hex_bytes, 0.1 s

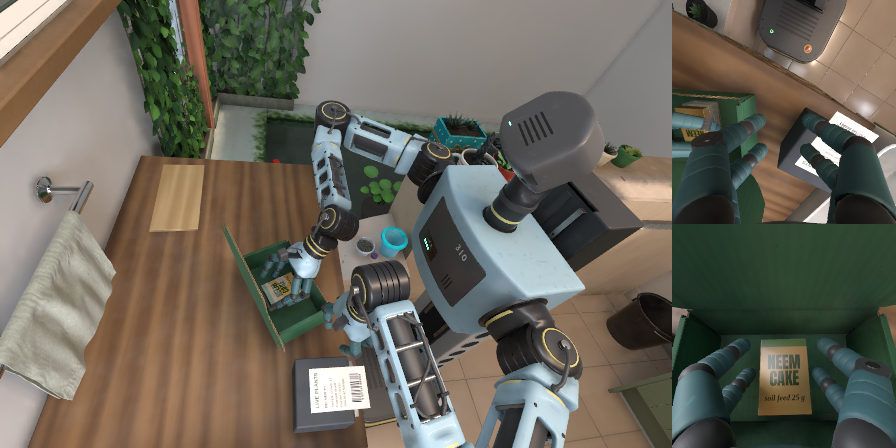R -14 686 356, -51 80 -32, -54 0 84, 69, tips 18 -42 131, 19 42 131, -19 41 131, -19 -42 131. L 128 617 236, -4 100 6, 57 7 -82, 37, tips 19 27 131, 19 -27 131, -19 -27 131, -19 26 131. Base. Camera 743, 14 76 63, 98 -18 0

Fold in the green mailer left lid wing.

8318067C08008008006198008008008008008008008008008008008007ED8097DE81986F7A3AA6800800800800800800800800800800800800800800800
